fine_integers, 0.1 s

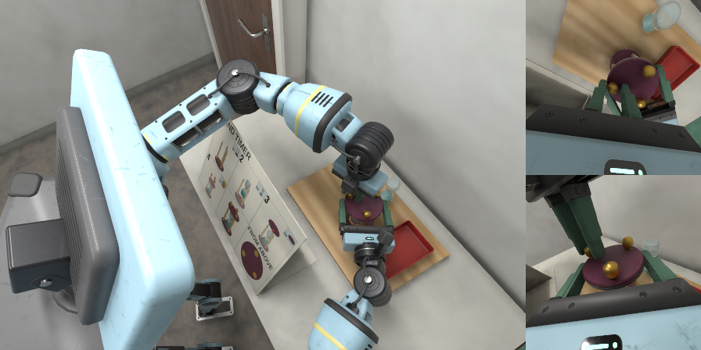R 613 188 133, 16 98 -14, 99 -17 -1, 95. L 585 209 165, -1 0 -100, 68 -74 -1, 27. Base. Camera 402 -124 886, -4 50 -86, 99 -9 -10
61305,18771,13340,-14480,-12129,-12446,9455,58504,20903,16531,-29214,-11404,139,2653,0,0,0

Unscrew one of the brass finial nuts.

61245,18779,13342,-14476,-12145,-12458,8400,58501,20897,16631,-31134,-3587,112,2653,-4,0,0
